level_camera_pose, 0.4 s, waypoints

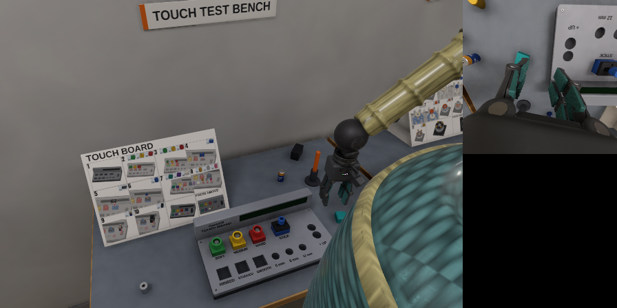R 312 671 652, 0 100 0, -100 0 -6, 49. Base. Camera 799, -1 61 79, 100 1 0
R578668413500600500400500494049 B500500500

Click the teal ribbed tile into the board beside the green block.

R591683417501600500400501503049
